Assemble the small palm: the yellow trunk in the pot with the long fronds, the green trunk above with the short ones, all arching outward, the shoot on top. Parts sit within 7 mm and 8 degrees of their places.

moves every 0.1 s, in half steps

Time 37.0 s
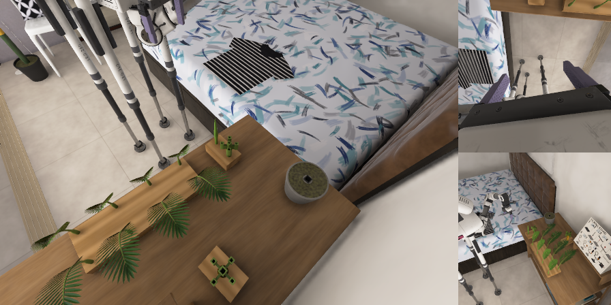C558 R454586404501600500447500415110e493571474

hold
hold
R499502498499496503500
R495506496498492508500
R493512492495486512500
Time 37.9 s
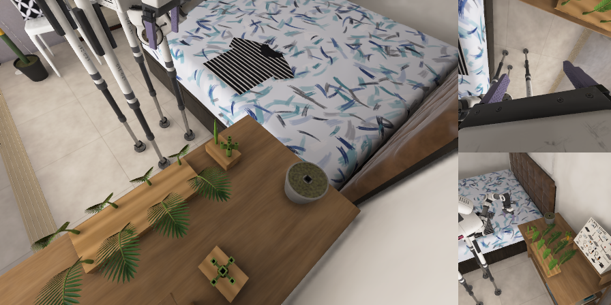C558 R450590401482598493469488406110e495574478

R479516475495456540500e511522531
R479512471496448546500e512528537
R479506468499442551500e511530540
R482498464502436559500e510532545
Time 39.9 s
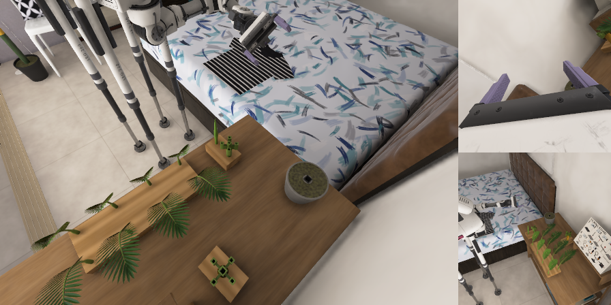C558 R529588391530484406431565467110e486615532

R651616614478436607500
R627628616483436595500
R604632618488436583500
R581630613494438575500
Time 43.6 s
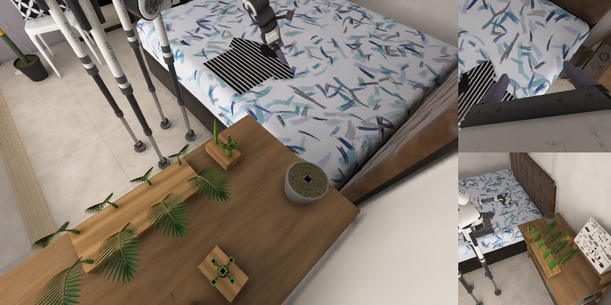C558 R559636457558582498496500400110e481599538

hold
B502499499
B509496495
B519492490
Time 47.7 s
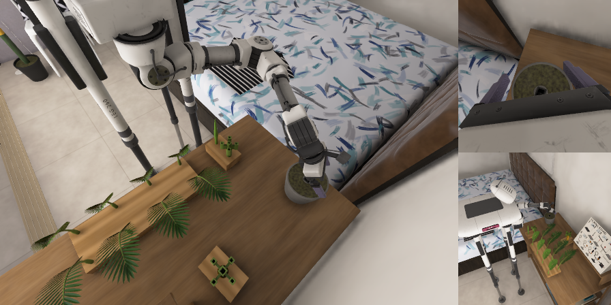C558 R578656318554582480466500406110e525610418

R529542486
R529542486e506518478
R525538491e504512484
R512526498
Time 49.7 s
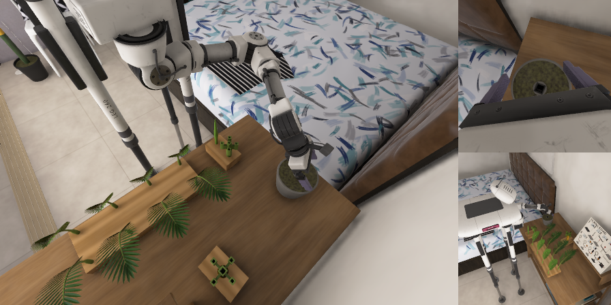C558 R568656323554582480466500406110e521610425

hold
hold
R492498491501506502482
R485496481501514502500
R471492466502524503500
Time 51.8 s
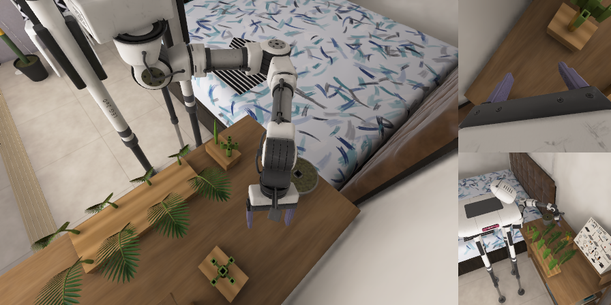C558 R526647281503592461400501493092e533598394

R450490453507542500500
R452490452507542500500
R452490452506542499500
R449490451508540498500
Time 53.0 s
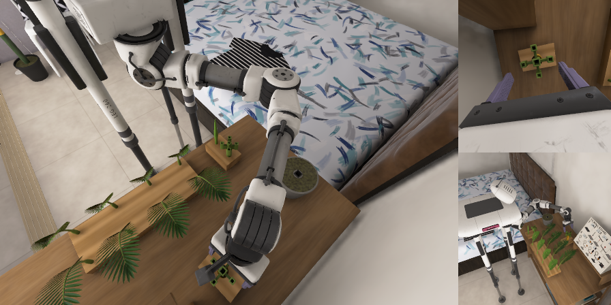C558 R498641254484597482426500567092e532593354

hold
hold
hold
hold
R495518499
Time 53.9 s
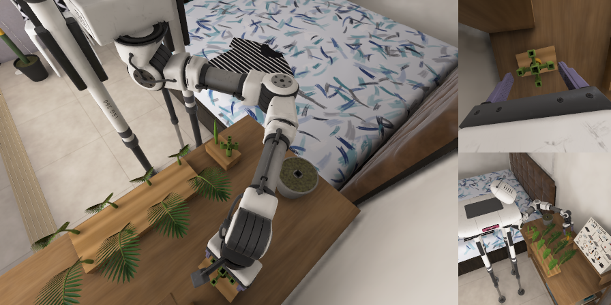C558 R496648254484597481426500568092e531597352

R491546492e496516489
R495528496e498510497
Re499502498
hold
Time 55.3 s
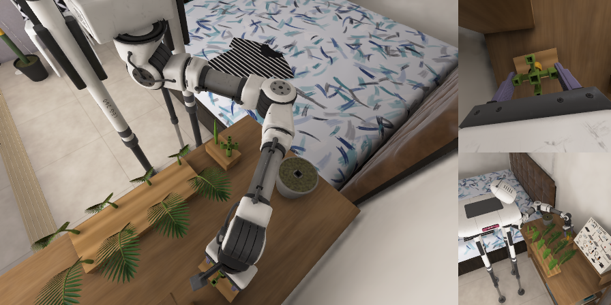C558 R495656252483597482426500568077e530600351

R500456500
R500442500
R502444503e502468499
R506456506e501470506
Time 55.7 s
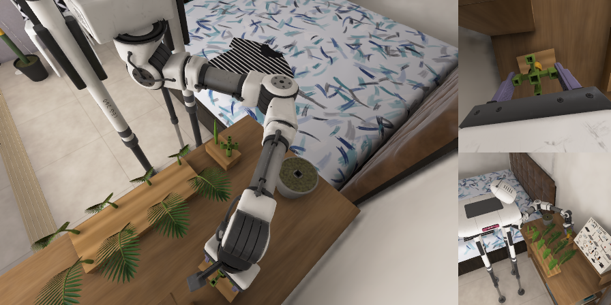C558 R495647252483597482426500568077e531595350

R519468521
R535474540
R553472560500502500500
R567472577e517494582
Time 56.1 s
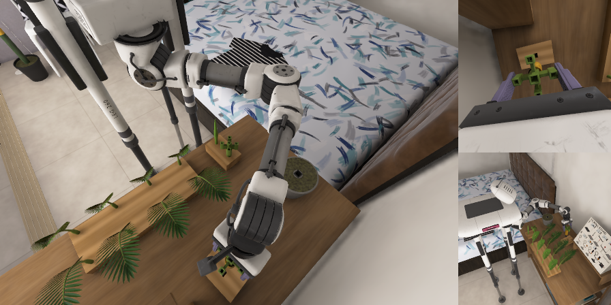C558 R501640259483597482427500568077e533592358

R575472586500502500500e515494595
R579474590500502500500e510492598
R578476591500504500500e504494592
R577476590500504500500e500494588
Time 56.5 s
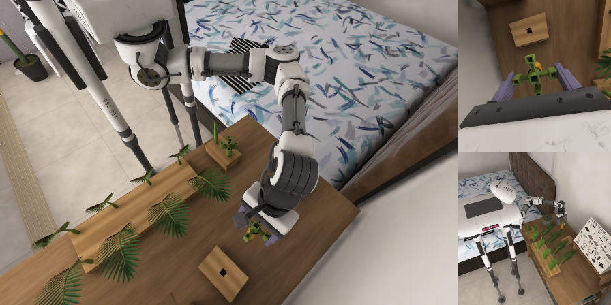C558 R515635275483597482428500569077e535591378

R578474589501504502500e496500585
R579476590501506502500e492502583
R579480590500508500500e489504578
R579480590500508500500e487500570
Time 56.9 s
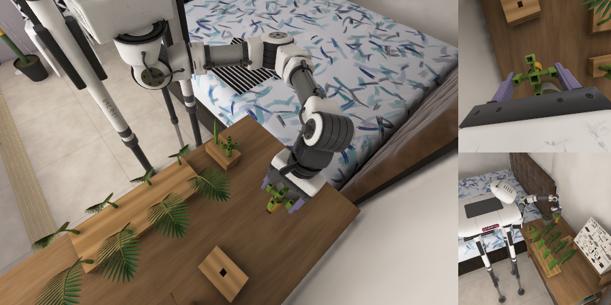C558 R530630293481597482430500572077e534591394

R579482590500508500500e485500566
R579484590500508500500e483500563
R578490589500508500500e484498553
R576496588502508499500e485500546
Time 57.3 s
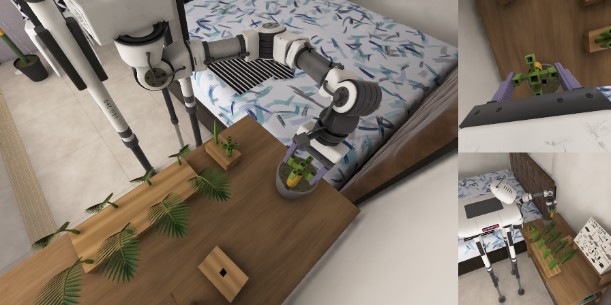C558 R548627313480597483435500576077e530592407

R566498575502508499500e488500535
R551502556e490502527
R531502533500504500500
hold
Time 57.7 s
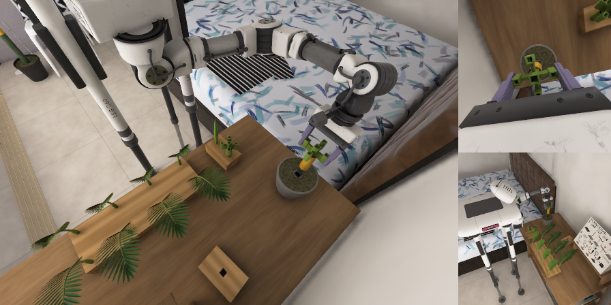C558 R559627325479597484438500578077e529592412

R502502503
hold
hold
R500502500
R498506501
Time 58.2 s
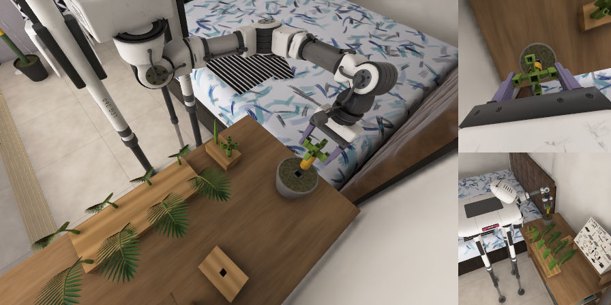C558 R560627326479597485438499579077e528592412

R498510501502500499500
R497512499
R497512499
R496512500
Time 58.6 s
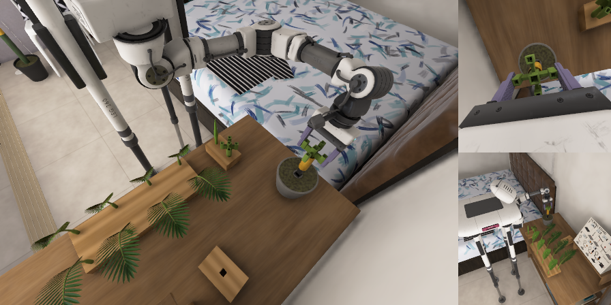C558 R559629326480597485438499579077e528593412

R498512501
R500512500
R500512500
R500512500
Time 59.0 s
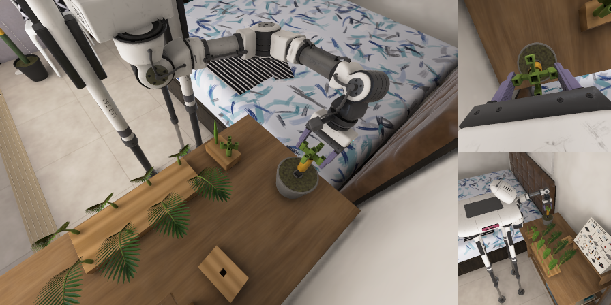C558 R559632326480597485438499579077e528595413

R500512500
R500512500
R500512500
R500512500
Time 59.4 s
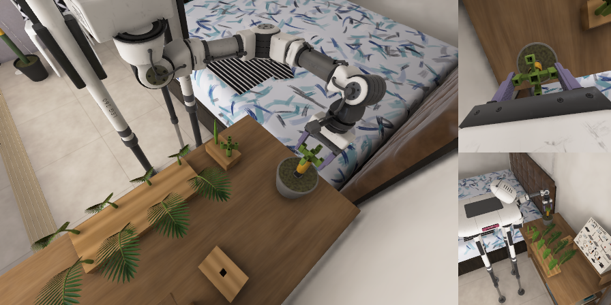C558 R559635326480597485438499579077e528596413

R501512502
R501512502
R500512500
R500512500e499498503
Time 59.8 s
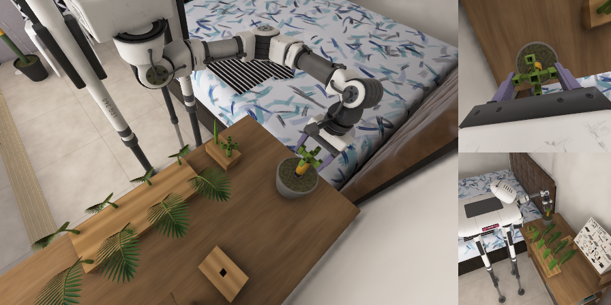C558 R559637326480597485438499579077e528598413

R500512500
R500510500
R500510500
R500512500
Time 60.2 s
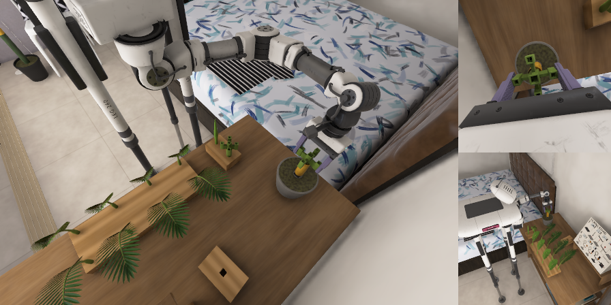C558 R559639326480597485438499579077e528598414

R500512500
R500512500
R500510500
hold
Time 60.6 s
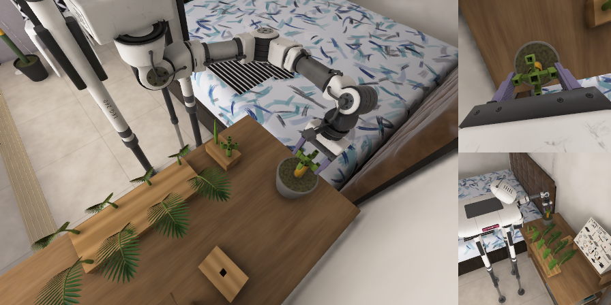C558 R559642326480597485438499579077e528600414

hold
R500502500499500498510
hold
hold
hold
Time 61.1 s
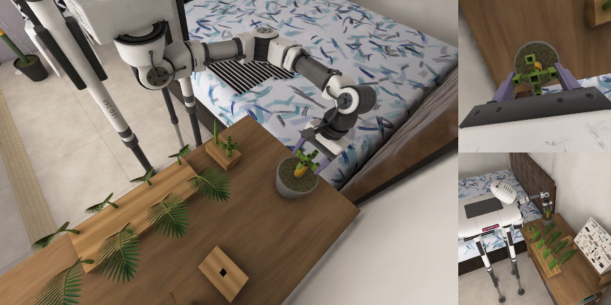C558 R559642326480597485438500579077e528600414

hold
hold
R501498502
R502490503
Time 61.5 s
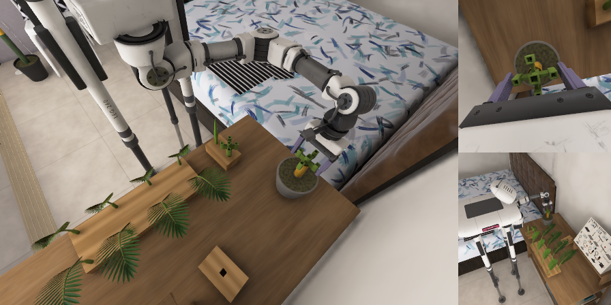C558 R559642326481597485438500579087e528600414

R505480504
R507466505
R507458505
R507458505e502474496
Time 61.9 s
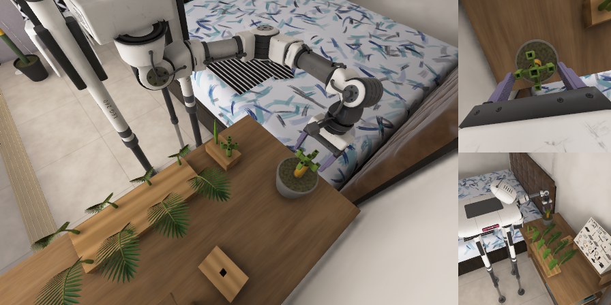C558 R560637327481597485438500579087e528597414

R506468506e502476499
R502482503
R501494502
hold
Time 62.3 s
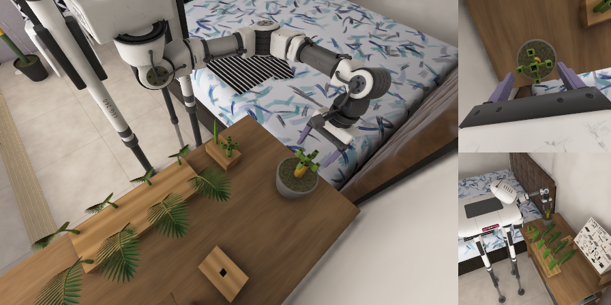C558 R561632328481597485438500579087e528594414

hold
hold
R485496495499504503460
R468490488497512506460
R440486479494522510460
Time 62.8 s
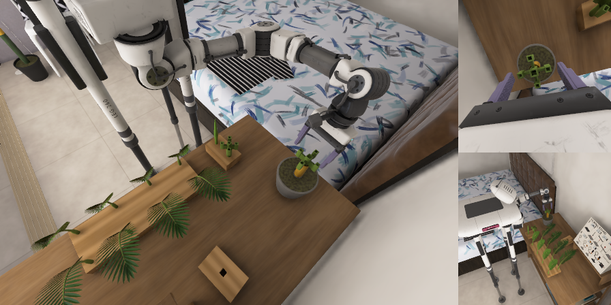C558 R557630326477596485443499582086e528595413

R418486473491528512500e501512497
R400498467490534515460e501520495
R395512466491536517460e503530489
R392532465493536520469e506546478
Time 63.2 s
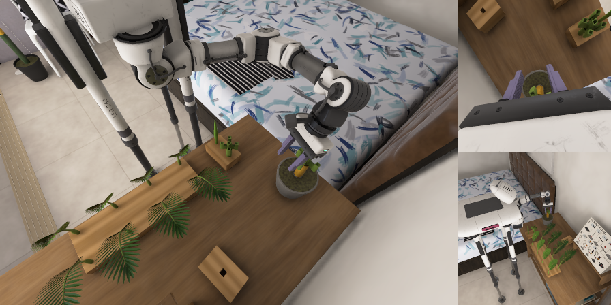C558 R537631320464592486463500593042e528599412

R394544468493536520500e505550476
R399556473494534522500e503558473
R405562478496534521500e500562472
R410566484497534523500e497562471
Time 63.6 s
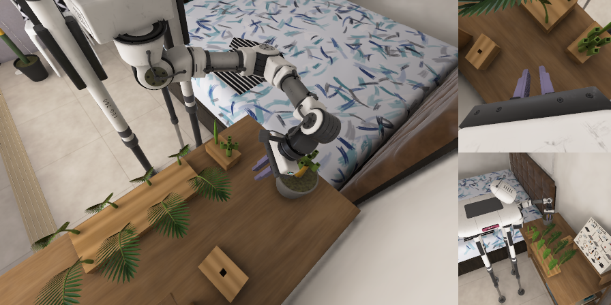C558 R519641315450586492483499599020e529610407

R412568491496534525500e494562473
R414568499499532526500
R414568503501530525500e494544478
R413566509501530525500e496528481
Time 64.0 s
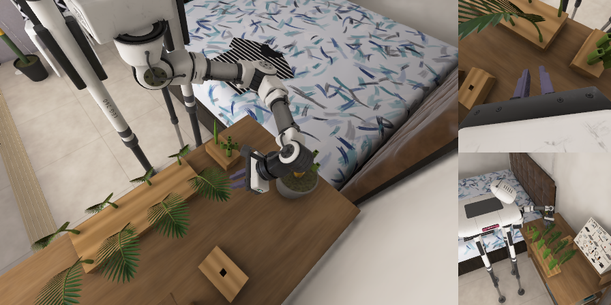C558 R499656315434575506509499600020e528621402

R414564515502530527500e494532481
R412560520504530528500e489546476
R416554523505528525500e486552476
R435540519505520518500e487540482
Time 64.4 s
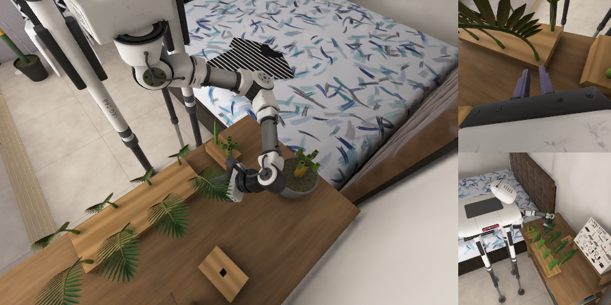C558 R482668319425562522529500596020e526629397

R455526514504514511500e490526487
R477514508501508506500e496512493
hold
R500500500
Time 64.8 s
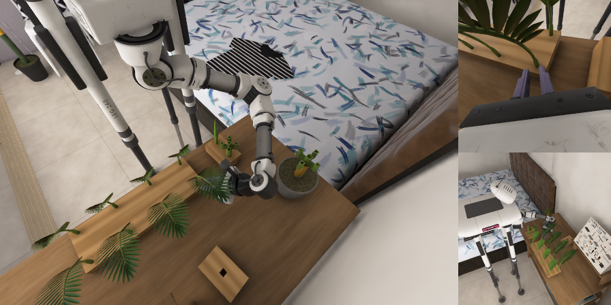C558 R478670320423558527533500594020e525633396

hold
hold
R491508505
R479516512
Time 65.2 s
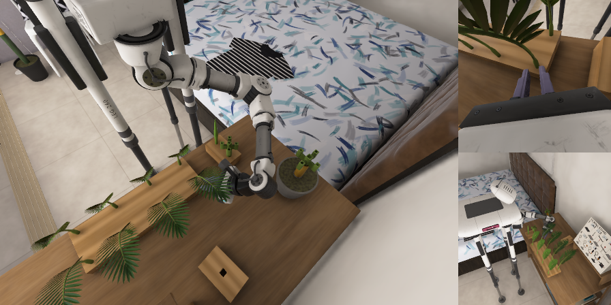C558 R478671321424559527533500594020e525633396

R468522516
R463526516502500499500
R465526515
R472522511
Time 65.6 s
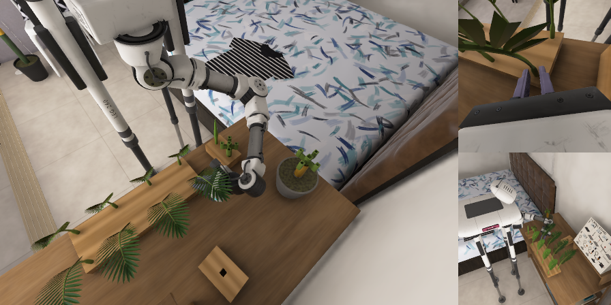C558 R471676324424559527533500594020e522637399

R485512506
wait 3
R500500500500500500480
hold
hold
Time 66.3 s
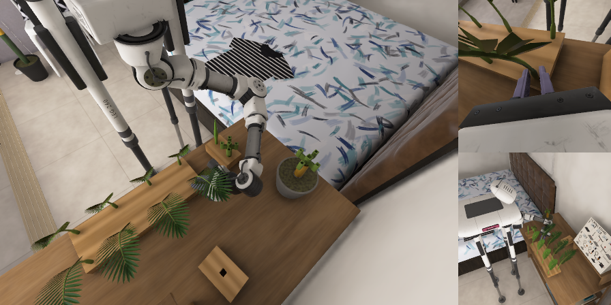C558 R469677325424559527533500594020e521638399

hold
hold
hold
R499490498
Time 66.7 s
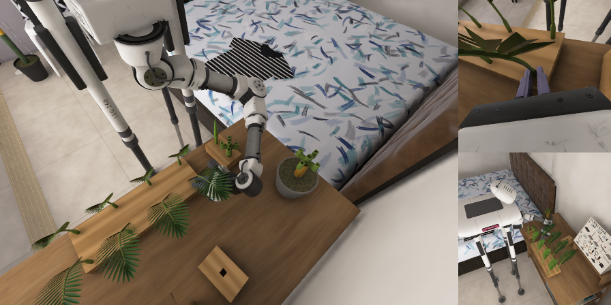C558 R469677325424559527533499594011e521638399

R499474498
R501458497500498500500e510480501
R503448498e511476503
R507452496500492500500e506482510
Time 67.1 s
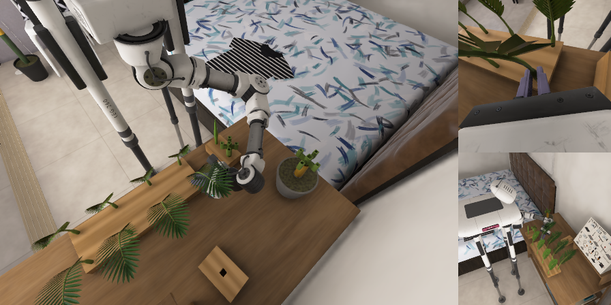C558 R469669324424559526532499595011e523634399

R512466493499484498500e500488521
R517476490499474498500e495490535
R524478486500466496500
R531478485499460494500
